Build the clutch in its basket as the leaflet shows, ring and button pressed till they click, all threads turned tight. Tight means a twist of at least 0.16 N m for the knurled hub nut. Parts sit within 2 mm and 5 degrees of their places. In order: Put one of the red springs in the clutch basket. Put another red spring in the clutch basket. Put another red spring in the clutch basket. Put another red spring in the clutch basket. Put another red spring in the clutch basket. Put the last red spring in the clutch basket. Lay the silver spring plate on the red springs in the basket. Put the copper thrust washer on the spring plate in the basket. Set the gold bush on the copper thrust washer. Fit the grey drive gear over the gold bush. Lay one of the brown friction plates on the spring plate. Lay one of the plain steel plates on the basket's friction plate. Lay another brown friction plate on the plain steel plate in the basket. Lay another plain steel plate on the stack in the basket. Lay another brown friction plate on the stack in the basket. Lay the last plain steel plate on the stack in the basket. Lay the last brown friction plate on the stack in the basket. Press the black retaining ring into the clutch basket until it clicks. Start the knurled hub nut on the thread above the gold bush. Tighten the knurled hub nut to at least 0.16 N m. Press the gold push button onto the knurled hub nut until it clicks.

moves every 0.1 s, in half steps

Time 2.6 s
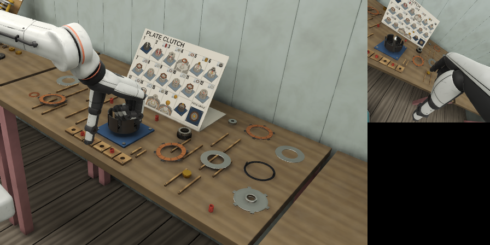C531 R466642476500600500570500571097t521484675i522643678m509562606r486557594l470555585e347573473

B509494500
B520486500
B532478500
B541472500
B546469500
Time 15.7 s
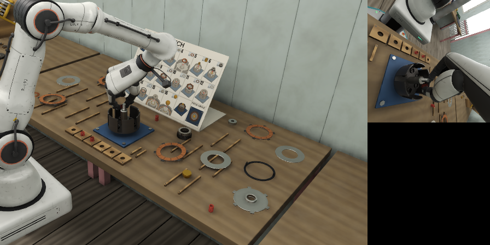C531 R457677571491590543407508464000t522551676i523580677m510564589r486560580l469559572e416579500

R498530500
R498530500
R500520500
R500512498
R500506498
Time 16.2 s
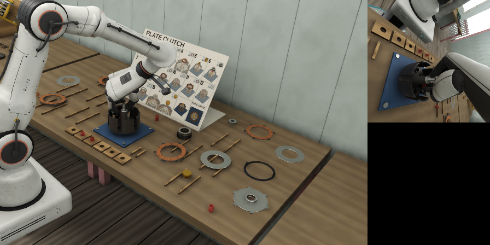C531 R457684571491590543407508464000t522551676i523580677m510564589r486560580l469559572e418580501

R499502496
R499502494
R501502494
hold
R498502496
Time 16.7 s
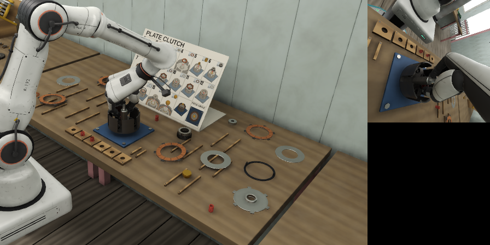C531 R457685570491590543407508464000t521551676i523580677m510564589r486560580l469559572e418580501

R494502497
R494502499
R496500499
R500500498
R504502498
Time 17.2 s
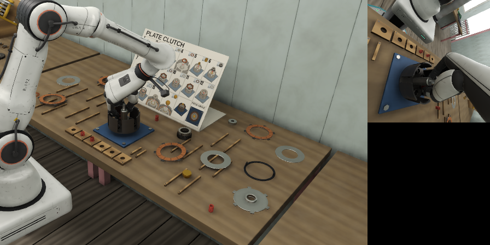C531 R457686570491590543407509464000t521550676i523580677m510564589r486560580l469559572e418580501

hold
R500502500
hold
hold
hold
hold
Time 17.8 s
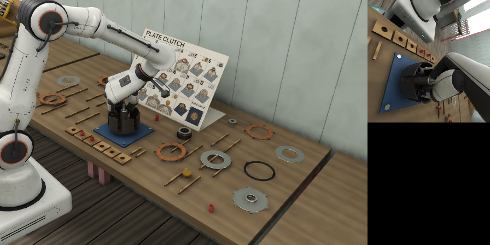C531 R457686570491590543407508464000t521550676i523580677m510564589r486560580l469559572e418580501

hold
R500500502
R501500504500498500500t502507498i501495499
Rt500502499i500498499
Rt500499500i500500499
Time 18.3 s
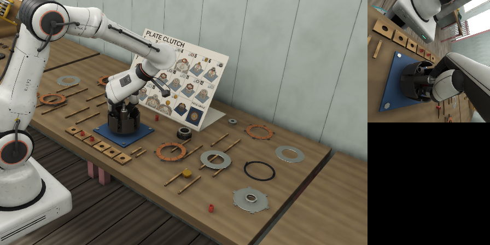C531 R457686571491590543407508463001t522550676i523581678m510564589r486560580l469559572e419580502

Rt499498500i500501499
Rt500498500i500502500
Rt500498500i500502500
Rt500497500i499503500
Ri499503500m500498504r500499502l501498503
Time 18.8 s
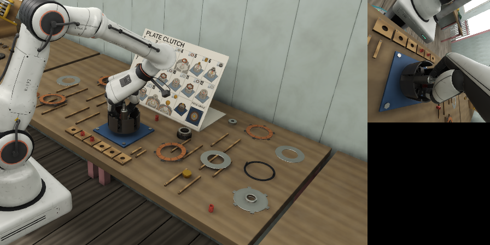C531 R457686571491590543407508463006t521546676i523583677m510564589r486560580l469559573e419580502

Ri499504501m500500506r500499505l501497504
Ri499504501l501497504
Ri499504501m499501505r500500504l500499502
Rr500499503l500500502
Ri499504501m500499502
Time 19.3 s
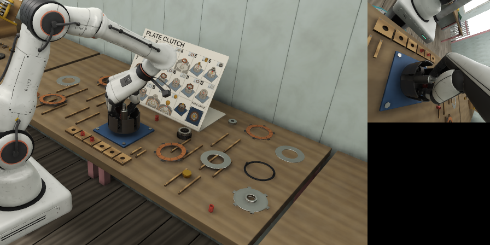C531 R457686571491590543407508463008t521546676i522586678m509563597r486558587l469556578e419580502

Rm500499502l501500502
R498494498
R498488498
R496480499
R498474498i500501500m500500507r500499507l500499506
R498468498t500504499i501496499m499500506r500499506l501499505
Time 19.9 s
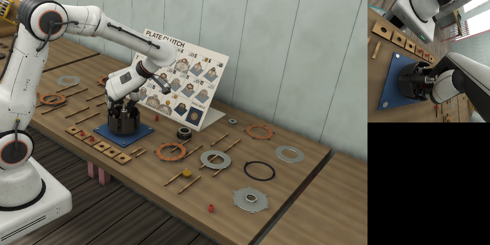C531 R457683571491590543407508463008t521545676i522587678m509562600r486558589l470556580e418580501

R496460497500496500500t501507498i502492498m499500501r500500501l501501500
R483450492498482498500t501509498i502490498m499500495r500500496l501501496
R466444484496464497500t500498501i500503501m500500502r500500502l500500501
R442458473489444493500t499497501i499503501m500500504r500500503
R423478466483428492500t499494502i498506502m500500503r500500503l500500503
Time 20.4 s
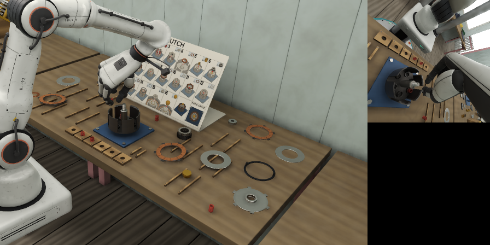C531 R452671568485591539416510446000t522550676i524582677m508562602r486557592l470556582e412577499

R414510461476424485500m500500502r500500501l500500501
R416536456471430478500i499502500
R419552454470436470500
R431556452471442465500
R451550462480458470500
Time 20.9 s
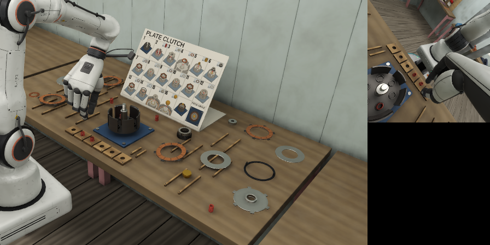C531 R429680554493600504473502404006t521546677i522586678m509562606r486557594l469555584e399575498

R468538474487474479500
R486522484493486489500
R497508494
hold
hold
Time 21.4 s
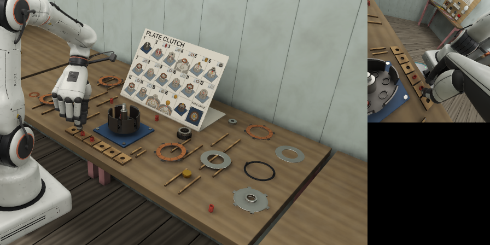C531 R425686550504600498486499401006t521546677i522586678m509562606r486557594l469555584e396575498

hold
R504510498
R506522497
R504524498
R502520498
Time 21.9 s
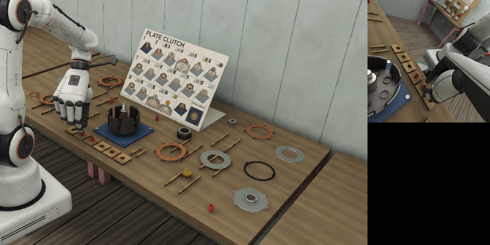C531 R426689550503600498486498401006t521546677i522586678m509562606r486557594l469555584e397575500

R502516498
R502516500
R500512500
R500508498
hold
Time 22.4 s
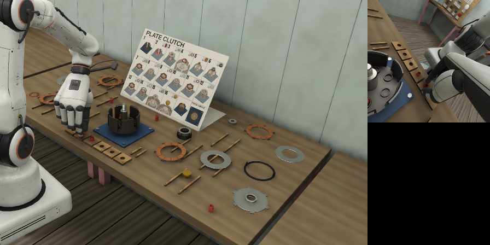C531 R426694550504600498486499401006t521546677i522586678m509562606r486557594l469555584e398576502

Ri500501500
hold
Rt500501500
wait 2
Rt500504500i500499501
Rt501506500i501497501
Ri501496500
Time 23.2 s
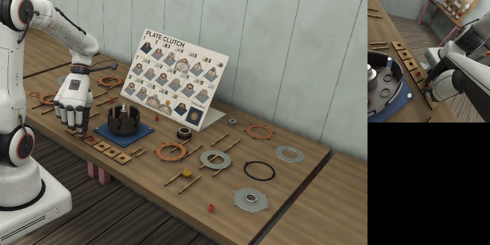C531 R426694550503600498486499401002t521550677i523585679m509562606r486557594l469555584e398576501

Rt500503499i500497499
R502504498t500506498i500493498m500500498r500500498l501500499
Rt501510497i501490497m500499495r500500496l501501496
R500502498t501511497i501490497r500500496
R499496496m500500495r500500496l501501496
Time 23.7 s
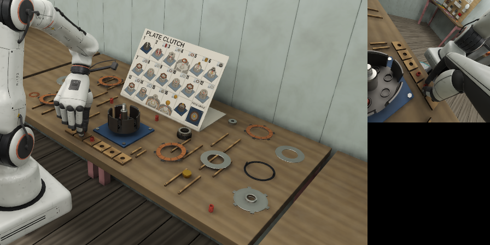C531 R426694550504600498486499401000t521552677i523582678m509561601r486557590l470556581e398576501

R499488496m500500495r500500496l501501497
R500484498r500500496l501501497
R502484500m500500496r500501496l500501497
R509490507m500500496r499501496l500501497
R514496514
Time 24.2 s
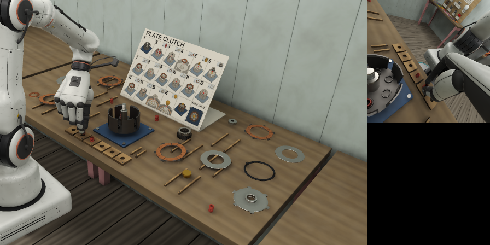C531 R427691551503600498486499401000t521552677i523582678m509562595r486558584l470558576e397576500

R510504513m500500496r499501496l500501497
R505508505t501508498i501493498r500501498
Rt500503499i500498499m500500501r500500501l501500500
Rt500499500i500501500l500499502
Rt500498500i500501500
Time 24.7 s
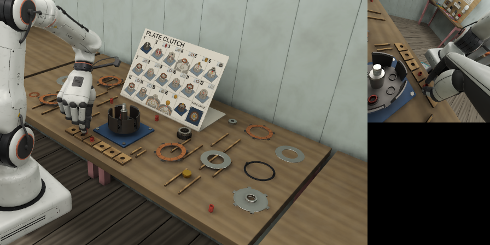C531 R428692553503600498486498401000t521551677i522583678m509562594r486558583l469558575e398576503

Rt500498500i500502500l500500501
Rt500498500
Rt500494500i499506500m500500502r500500502l501500501
Rm500498505r500498504l500499502
Rm500500508r500497504l500500504
Rm500500507r500498504l500500504
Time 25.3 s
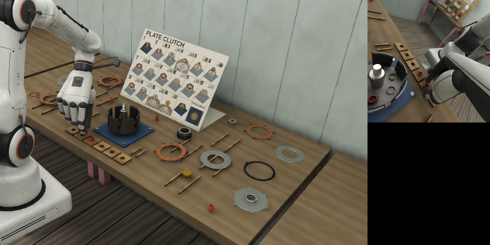C531 R428692553503600498486499401009t521544677i522589678m509561600r486556587l469557578e398576503

R502498498501500504500m500500503r500500503l500500504
R506500497502500518500m500500503r500500503
R510500497506500531500l500500502
R512502496507500539500r500501502l501499502
R512502496505502540500r500501502
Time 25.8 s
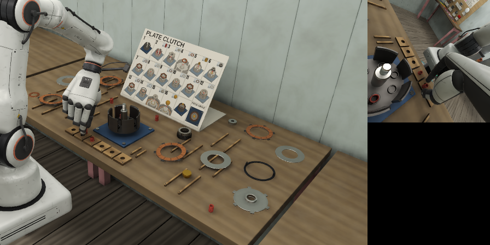C531 R428692552483598502486499401010t521544677i522590678m509561605r486555591l469557582e402577504

R508502499503502524500
Rr500501502l500499501
hold
hold
R499498496l501500501
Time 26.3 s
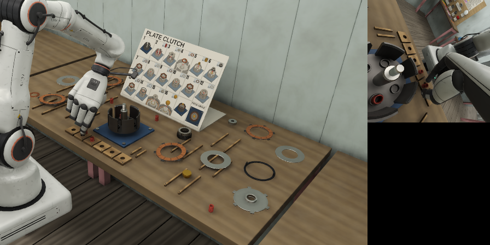C531 R428692553472596503485499401010t521544677i522590678m509561605r486557594l469556584e405578505

Rt501504499i501496499m500500499r500500499l501500500
Rt500502500i500497500m499501500r499500500l501500500
Rt500504500i500496500
Ri500497500
Rt500504500i500495500m500500501
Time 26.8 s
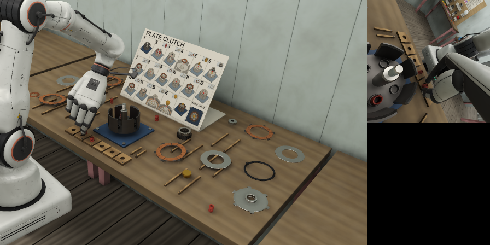C531 R428692552473596503485499401005t521548676i522585678m508562605r485557594l470556584e404578505

Rt500504500i500496500r501500500
Rt500504500i500496500
Rt500502499i500497499m500500499
Rt501506498i501494498m500500496r500501497l500500497
Rt501509497i502491497m500499495r500500496l501500496
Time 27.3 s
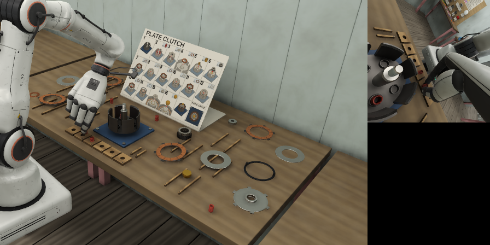C531 R428692552473596503485499401000t521550676i523581678m509562604r486557593l470556584e404578505

Ri501492497m500500495r500500496
Rt501509497i501492497m500500495r500500496l501501496
Rm500500496r499500496
Rm500500496r499500496l500501497
Rm500500496r500501496l500501497
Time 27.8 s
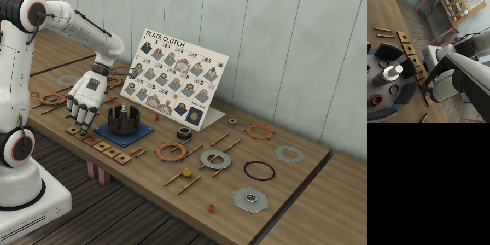C531 R428692552473596503485499401000t522551676i523581677m509562597r486557586l470557578e404578505

hold
R500496498m500500496r500501496l500501497
R500494498
R500486498m500500496r499501497l500501497
R500476498m500501496r499502498l500501498
